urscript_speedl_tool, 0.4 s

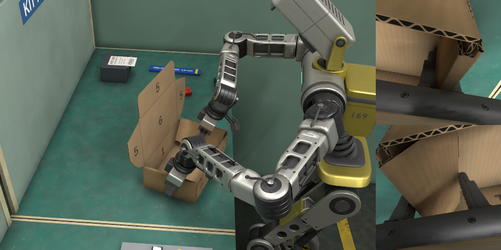R 75 980 1219, -32 94 12, -37 -1 -93, 61. L -24 1003 987, -31 94 13, -39 -1 -92, 9. Base. Camera 1028, 2 60 80, 100 -3 0

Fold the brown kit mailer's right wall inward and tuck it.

speedl(in_tool([0.010, -0.038, 0.024, 0.02, -0.01, 0.01]), a=5) # right
rq_move(222) # right
speedl(in_tool([0.000, 0.000, 0.000, 0.00, 0.00, 0.00]), a=5) # left
rq_move(236) # left
set_base([0.000, 0.000, 0.000])
